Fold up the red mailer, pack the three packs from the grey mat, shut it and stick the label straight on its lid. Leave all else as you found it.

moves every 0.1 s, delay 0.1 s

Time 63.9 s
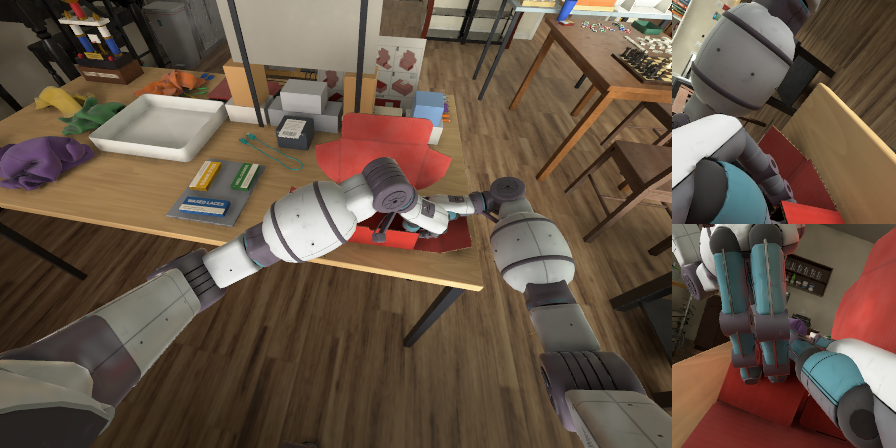C552 R562657365448584486416452525035t573628591i537678619m506690625e607626261 L556640354506592539401500515006t520454653i530429655m506426655e427623306

Rt502495506m498499501 Lt501504500i500497499m500499499
Rt503495506m498497503 L501497500t501503500m500501500
Rt503496505m498494506 L500484495t501504500i500499500m500499500
Rt504496504m498495505 L497470490t501504500i500498500m500498500
Rt502496504m498502496 L489463487t500505500i500496500m500496500
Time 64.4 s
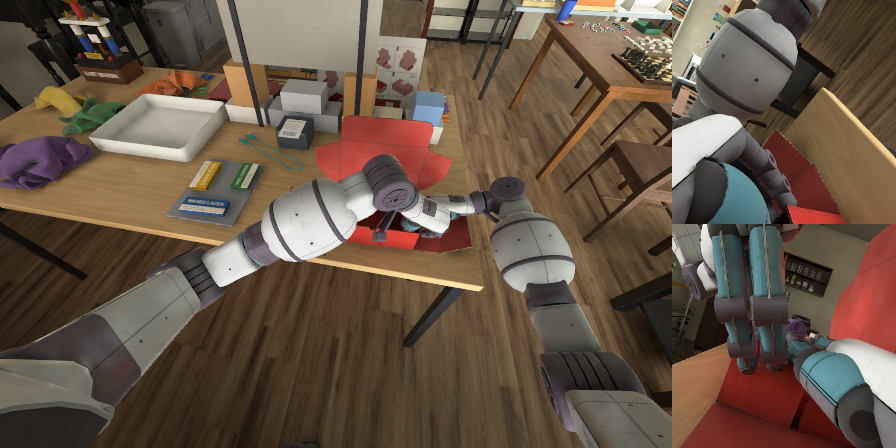C552 R562657366448584487416452525034t573627593i537678619m506685631e607626261 L556636352506592539401500515018t521461653i530423654m506422654e427622307

Rt502496504m498504494 L478463487498500500500t500503500
Rm498505493 L465467491496500499500t500505500i500495500m500495500
Rt503497503m498503494 L454472498493500498500t500503500i500497500m500498500
Rt505497502m498503494 L447480507487501496500t500505500i500495500m500495500
L443486516483502494500t500503500i500498500m500498500
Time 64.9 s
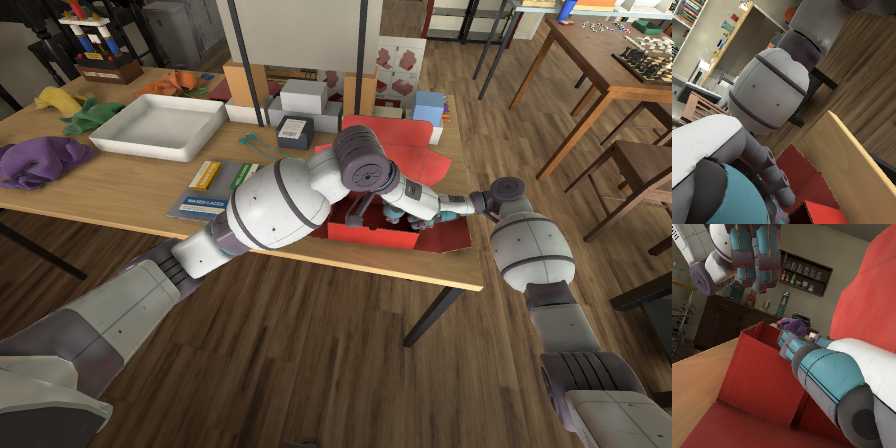C552 R562657366448584486416452525036t572628592i537678619m506690626e607626261 L540619347509594534401503515029t521467653i530417654m506417654e416617308

Rt502497503m499499499 L442490521480502493500t500505500i500495500m500495500
Rt501497504m500498501 L442492522480502493500t500502500i500498500m500498500e459491485
Rm500499501 L443494523482501493500t500505500i500495500m500495500
Rt501497505 L443497524485501493500t500503500i500498500m500498500
Rm500499501 L443501526489501493500t500505500i500495500m500495500
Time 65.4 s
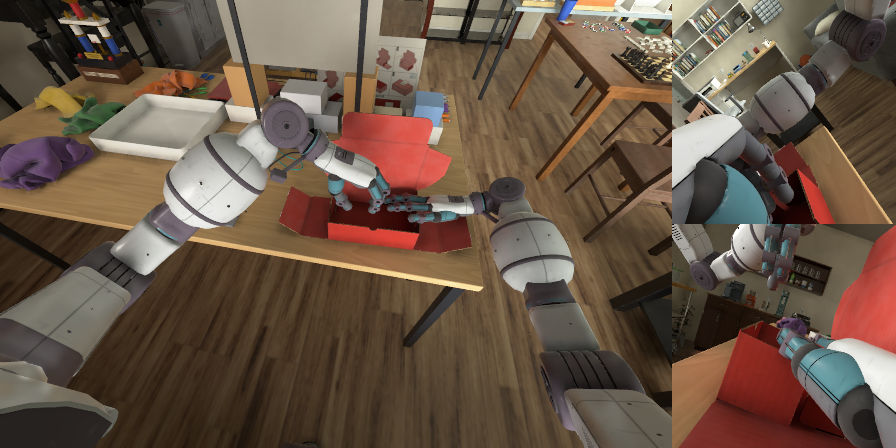C552 R562658365448584485416452526036t573628591i537678619m506690622e607626261 L512613354522598505403521515041t521473653i530411654m506411654e395612302

Rm499499502 L443504527492501494500t500502500i500498500m500498500
Rt500497505m499499503 L445507528495500494500t500505500i500495500m500495500
R499513498501500498500t499497505 L447509529497500495500t500502500i500498500m500498500
L448511529498500495500t500505500i500496500m500495500
Rm499498503 L451516528499500495500t501502500i500499500m500498500
